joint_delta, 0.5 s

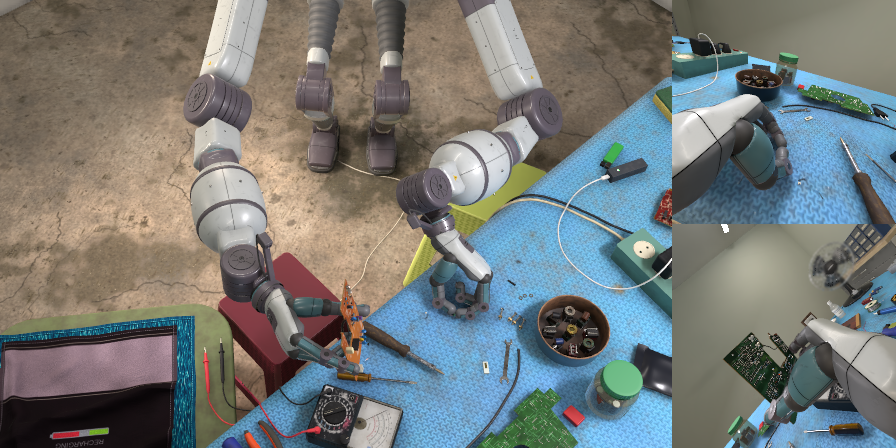R joints 109 11 -44 41 132 -29 -5, 1138 41 166, 12 99 -5, 97 -10 20, 69, tips 21 -5 154, 21 119 155, 8 49 133. L joints 92 28 -43 92 1 -92 121, 996 236 0, 65 -15 -74, -24 -97 -1, 0, tips 25 -46 133, 28 -66 135, 9 -54 88. Torso joints 169. Camera 1746 44 1397, -56 -3 -83, -6 100 0

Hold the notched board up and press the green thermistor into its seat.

R500500500500500500500485t501533502i502466502m500500499 L541503500472579477378500t500498499i500502499m500500497
